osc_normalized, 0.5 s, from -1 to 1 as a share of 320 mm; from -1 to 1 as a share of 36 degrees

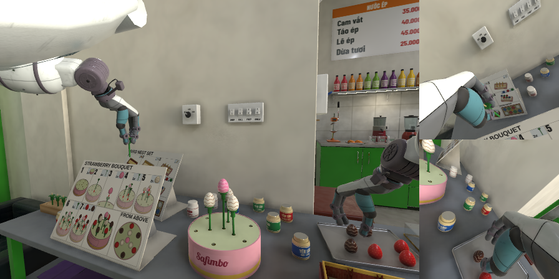R 742 -471 93, 2 0 -100, 79 62 1, 44, tips 21 25 153, 33 90 154, 9 90 155. L 629 279 353, 5 3 -100, -99 -9 -5, 1, tips 21 -48 152, 33 -69 154, 8 -69 154. Base. Camera 34 -296 417, 92 37 -9, 37 -93 -2

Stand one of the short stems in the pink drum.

[0.000, 0.000, 0.000, 0.000, 0.000, 0.000, 0.26, 0.000, 0.000, 0.000, 0.000, 0.000, 0.000, 0.000, 0.000, 0.000, 0.015, -0.458, -0.022, 0.016, -0.011, -0.199, 1.00, 0.000, 0.000, 0.000, 0.000, 0.000, 0.000, 0.000, 0.000, 0.000, 0.000, 0.000, 0.000]
